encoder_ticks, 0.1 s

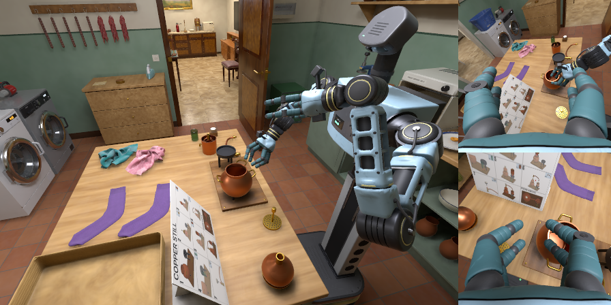R joints 27 45 -51 135 20 -77 131, 457 -89 285, 66 26 -70, 42 -90 6, 33, tips 19 -25 131, 19 25 131, -19 24 131, -19 -24 131. L joints 56 39 -11 134 -96 89 -91, 411 90 602, 51 -73 -46, -86 -42 -28, 112, tips 19 66 131, 19 -66 131, -19 -66 131, -19 66 131. Torso joints 812. Base. Camera 653 667 867, -10 -82 -57, -99 14 -2
2358,2556,1472,3589,2270,1178,3539,33,19,-25,131,19,25,131,-19,24,131,-19,-24,131,2690,2494,1924,3569,954,3061,1007,112,19,66,131,19,-66,131,-19,-66,131,-19,66,131,812,0,0,2048

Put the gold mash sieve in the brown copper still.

2371,2468,1390,3532,2293,1135,3484,34,19,-25,131,19,25,131,-19,25,131,-19,-25,131,2689,2494,1925,3570,954,3061,1007,112,19,66,131,19,-66,131,-19,-66,131,-19,66,131,812,0,0,2048
